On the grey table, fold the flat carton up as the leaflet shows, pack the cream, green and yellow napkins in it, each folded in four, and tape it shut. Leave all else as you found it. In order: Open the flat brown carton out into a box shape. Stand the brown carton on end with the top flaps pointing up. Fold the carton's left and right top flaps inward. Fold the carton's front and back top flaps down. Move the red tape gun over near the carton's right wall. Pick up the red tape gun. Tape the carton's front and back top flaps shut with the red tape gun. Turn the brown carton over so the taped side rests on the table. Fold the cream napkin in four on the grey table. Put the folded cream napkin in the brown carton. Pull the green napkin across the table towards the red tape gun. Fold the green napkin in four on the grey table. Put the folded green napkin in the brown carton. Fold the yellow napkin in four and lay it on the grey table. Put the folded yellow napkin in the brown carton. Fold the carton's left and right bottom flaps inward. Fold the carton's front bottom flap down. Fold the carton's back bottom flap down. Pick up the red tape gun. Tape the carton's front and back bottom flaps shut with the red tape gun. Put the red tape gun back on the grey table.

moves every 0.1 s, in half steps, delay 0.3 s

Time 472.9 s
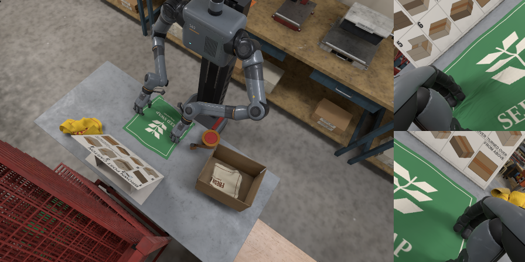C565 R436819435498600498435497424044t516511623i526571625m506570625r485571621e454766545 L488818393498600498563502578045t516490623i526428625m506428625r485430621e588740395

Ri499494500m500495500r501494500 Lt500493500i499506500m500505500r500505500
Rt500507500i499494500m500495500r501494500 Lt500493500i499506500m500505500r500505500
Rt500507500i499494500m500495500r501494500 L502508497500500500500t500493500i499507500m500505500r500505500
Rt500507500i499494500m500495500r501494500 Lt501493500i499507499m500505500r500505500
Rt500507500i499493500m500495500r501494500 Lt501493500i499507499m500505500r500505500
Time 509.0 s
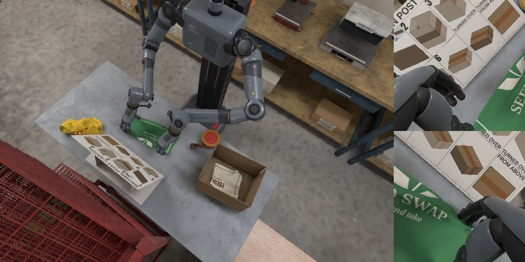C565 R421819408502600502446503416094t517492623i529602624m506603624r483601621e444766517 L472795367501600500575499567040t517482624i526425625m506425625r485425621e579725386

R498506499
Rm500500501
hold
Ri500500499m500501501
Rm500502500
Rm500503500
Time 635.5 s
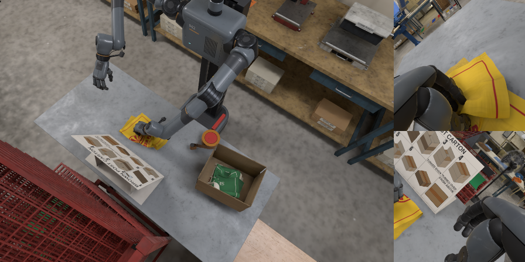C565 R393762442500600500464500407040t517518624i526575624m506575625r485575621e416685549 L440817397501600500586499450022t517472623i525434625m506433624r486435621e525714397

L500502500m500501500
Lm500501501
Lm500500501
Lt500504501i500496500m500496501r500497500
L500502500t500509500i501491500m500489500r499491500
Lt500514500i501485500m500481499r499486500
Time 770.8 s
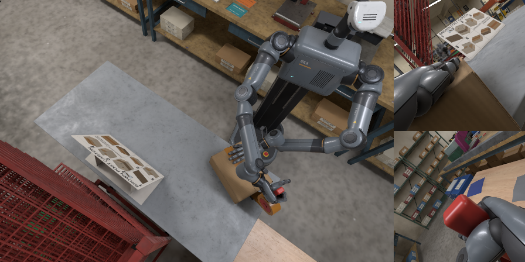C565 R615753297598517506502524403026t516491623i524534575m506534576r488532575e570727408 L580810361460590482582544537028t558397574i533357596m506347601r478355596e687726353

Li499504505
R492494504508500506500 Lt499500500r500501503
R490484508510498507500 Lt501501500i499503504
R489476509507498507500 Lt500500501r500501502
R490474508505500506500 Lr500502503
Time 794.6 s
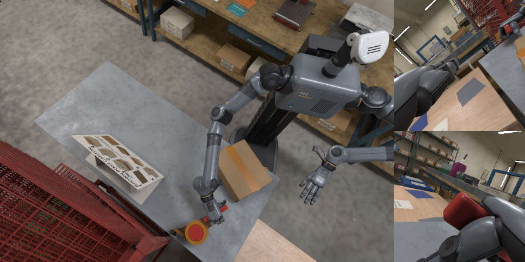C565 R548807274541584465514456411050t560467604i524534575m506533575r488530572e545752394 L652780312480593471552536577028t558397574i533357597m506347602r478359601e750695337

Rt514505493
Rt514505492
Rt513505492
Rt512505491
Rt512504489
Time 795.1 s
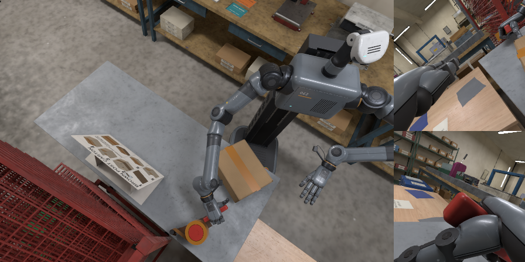C565 R548807274541584465514456411046t581471594i524534575m506533575r488530572e545752394 L652780312480593471552536577028t558397574i533357597m506347602r479359601e750695337

Rt510503488
Rt509502487
hold
hold
R499502502498500506500
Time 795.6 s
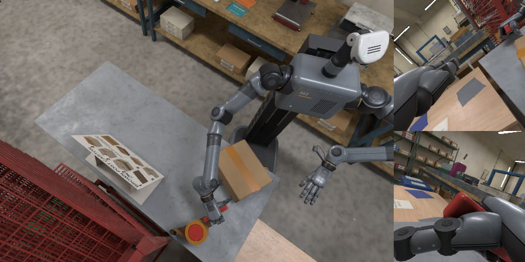C565 R548807274541584465514456411041t599476578i524534575m506533575r488530572e545752394 L652780312480593471552536577028t558397574i533357597m506347602r478359601e750695337

R499508502497500508500
R502514501496500509500e501502498
R500516500493500510500e503504499
R500516500492500512500
R501518503494500513500 Lr500501500
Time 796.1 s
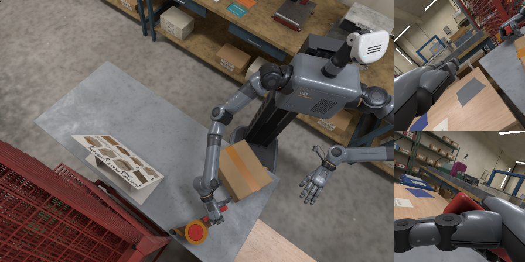C565 R548809274538585464515456412040t603477571i524534575m506533575r488530572e545752394 L652780312480593471552536577028t558397574i533357597m506347602r478359601e750695337

R502518501494500513500 Lr500497496
R499518502494502513500
R500516500495502511500
R502518501495500511500
R502514501495500511500
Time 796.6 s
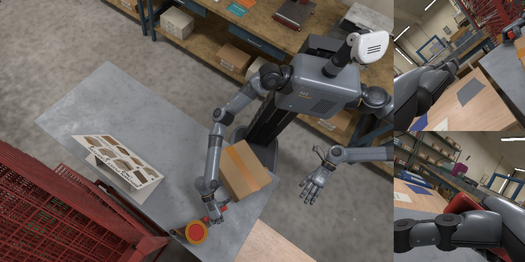C565 R548814274531586459519453414040t603477570i524534575m506533575r488530573e548754394 L652780312480593471552536577028t558397574i533357597m506347602r479360602e750695337

R499510502496500509500
R500506500497500508500
R500504500497500505500
R499500502497500505500
R499498502
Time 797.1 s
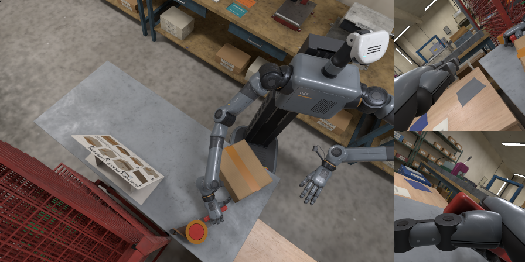C565 R548819274527586457521451415040t603477571i524534575m506533575r488530573e550756393 L652780312480593471552536577028t558397574i533357597m506347602r478359601e750695337

hold
hold
Rt510509490i500499505m500500507r500501507
Rt510510491i500501506m500503510r500503509
Rt510511491i500504509m500503510r500504510
Rt508510489i500504509m500504510r500505509 Lr500501500
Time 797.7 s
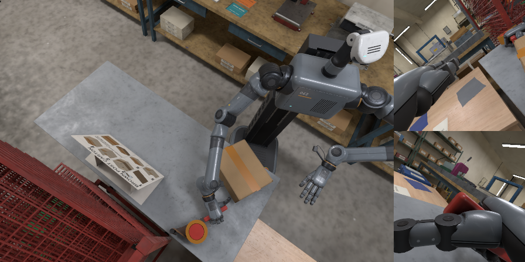C565 R548819274526586456522451416040t604477570i524534575m506533575r488530573e550756393 L652780312480593471552536577028t558397574i533357597m506347602r478359601e750695337

Rt506505486i500505509m500505510r500505509 Lr500497496
R500502500501500498500t502498488i500506509m500506510r500506509
Rt499495494i500506508m500507509r500507509
Rt499496499i500507508m500507509r500507509
Ri500508508m500508509r499508508
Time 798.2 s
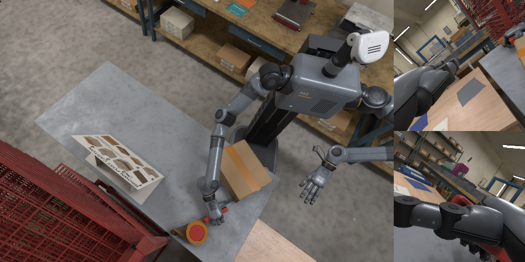C565 R548819274525586456522451416028t619494552i524538589m506538592r488536589e550756393 L652780312480593471552536577028t558397574i533357597m506347602r479360602e750695337

Ri501508507m500509508r499509508
Ri501509507m500509508r499509508
Rt499497499i501509507m500510508r499510507
Rt499497499i501510506m500511507r499510506
Rt499498499i501510505m500511506r499511506
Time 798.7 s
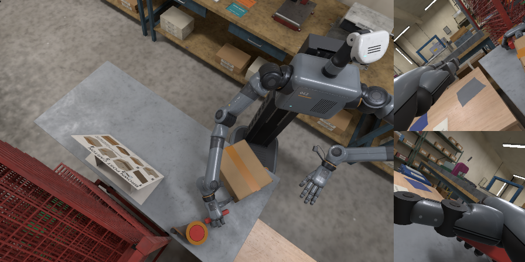C565 R548819274526586456522451416042t619492551i524550602m506550606r487548603e550756393 L652780312480593471552536577028t558397574i533357597m506347602r478359601e750695337

Rt500500501i501508505m500512506r499511505
R499496502t500501501i500506504m500512505r499512505
R497482498i500504503m500513504r499512504
R495464494i500504503m500513503r499513503
R496444492i500503503m500514503r499513502
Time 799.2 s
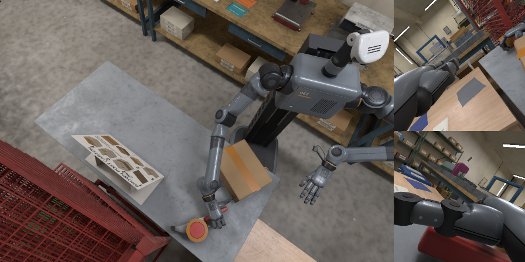C565 R548819274526586456522451416059t618490551i525564611m506568617r486564613e550756393 L652780312480593471552536577028t558397574i533357597m506347602r478359601e750695337

R498432496i500503503m500514502r499513502 Lr500501500
R501428503i500503503m500513501r499510501e461474524 Lr500497496
R502428508i500503503m500510501r499507501e460470526
R500428510i500504502m500507501r500505501e465472527
R500430514i500504502m500505501r500504502e468474529
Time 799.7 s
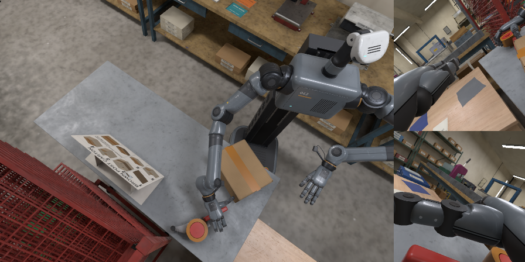C565 R547806272525586456522451416073t618490551i526570616m506589622r484584618e543751398 L652780312480593471552536577028t558397574i533357597m506347602r479360603e750695337

R502440533i500504502m500504501r500504501e469476542
R502454550i500503502m500503501r500504501e471478556
R503466563499498497500i500503502r500504501e475478565
R504474568i500503502r500504501e480478568
R506480569i500504502r500504501
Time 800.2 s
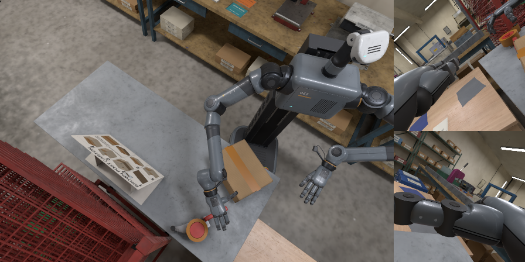C565 R547788278525586456522451416081t618490551i526576620m506600624r483593619e534744408 L652780312480593471552536577028t558397574i533357597m506347602r478359601e750695337

R506484569i500504501r500504501
R504486571i500504501
R503488573i500504501r500502500
R503488573i500504501
R503492573i500504501
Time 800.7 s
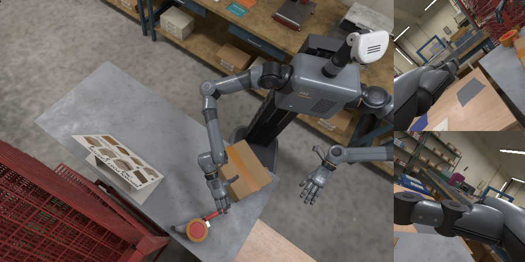C565 R547782297526586456522451416084t618490551i527581623m506601624r483599621e529737427 L652780312480593471552536577028t558397574i533357597m506347602r478359601e750695337

R503496573i500504501
R504498571i500504501 Lr500501500
R503500573i500504501 Lr500497496
R502504572i500504500
R502506572i500505500e532490566
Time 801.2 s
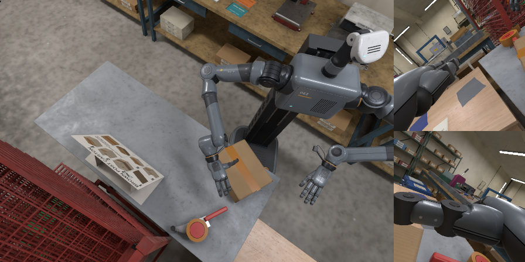C565 R548780317526586456522450416088t618491551i527588625m506601624r483601621e531730446 L652780312480593471552536577028t558397574i533357597m506347602r478359601e750695337

R502506572i500505500e538494565
R502508572
R502510572i500504500
R502512572i500504499
R501514569
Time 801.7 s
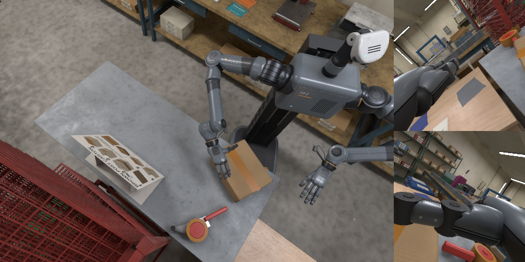C565 R549781334526586456522450416091t618491551i528595625m506601624r483601621e538728460 L652780312480593471552536577028t558397574i533357597m506347602r478359601e750695337

R500514556
R499512543i500501500
R500510532502500501500e521494519
R501508520e513492514
R500504510e505496506
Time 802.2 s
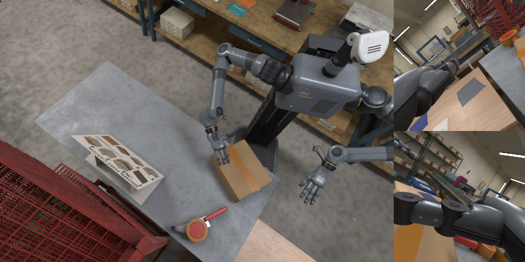C565 R549784354526586456522450416094t618491551i528600624m506601624r483601621e555731476 L652780312480593471552536577028t558397574i533357597m506347602r478359601e750695337

Re502498501
hold
Lr500501500
Lr500497496
hold
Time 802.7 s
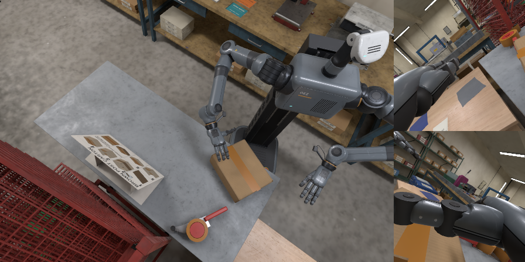C565 R549785358526586457522451416094t618490551i529601625m506601624r483601621e557730478 L652780312480593471552536577028t558397574i533357597m506347602r478359601e750695337

R501504503
R500510507
R498516513
R499522519
R499526523
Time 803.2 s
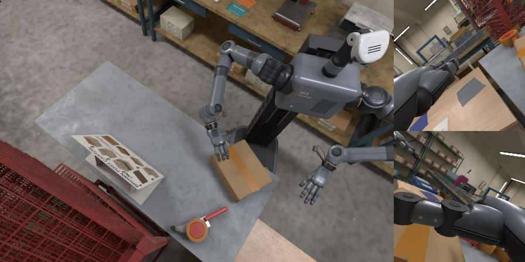C565 R549786358526586457522451416094t618491551i529601625m506601624r483601621e557730478 L652780312480593471552536577028t558397574i533357597m506347602r478359601e750695337

R499528523
R498526520
R496524519
R497522515
R500518507
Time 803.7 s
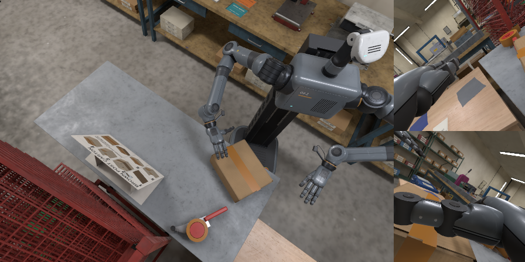C565 R548792363526586457522451416094t618491551i529601625m506601624r483601621e561733480 L652780312480593471552536577028t558397574i533357597m506347602r478359601e750695337

R500514500
R500512500e497502498
R500510500e497502498 Lr500501500
R500508500500502500500e498502499 Lr500497496
R500506500
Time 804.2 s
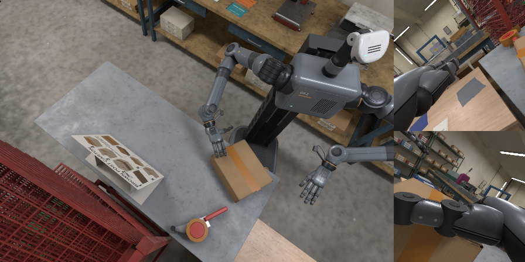C565 R548798366526586457522451416094t618491551i529601625m506601624r483601621e564735480 L652780312480593471552536577028t558397574i533357597m506347602r478359601e750695337

R499504502500500500500
R500502500
hold
hold
hold
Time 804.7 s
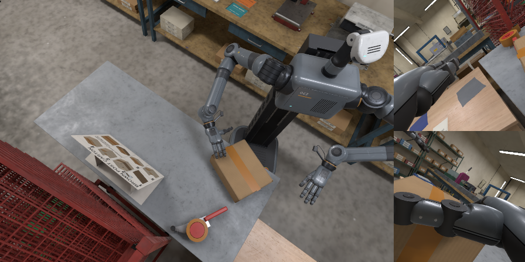C565 R548800366526586456522451416094t618490551i529601625m506601624r483601621e564736479 L652780312480593471552536577028t558397574i533357597m506347602r478359601e750695337

R500502500
hold
R500504500
R500506500
R500506500
R500506500m500498501r500499500
R498504499m500496501r500498501
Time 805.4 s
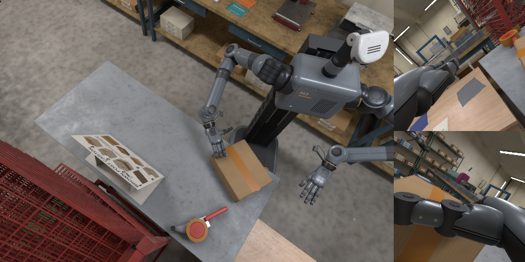C565 R548800366526586456522451416094t618491551i529601625m506601624r483601621e564736479 L652780312480593471552536577028t558397574i533357597m506347602r478359601e750695337

R496504495503498499500m500495502
R491506492503496499500m500494502r500497501 Lr500501500
R488506489502496501500m500494502 Lr500497496
R485506487502496501500m500493501
R483506486503496499500m500493500r500500499
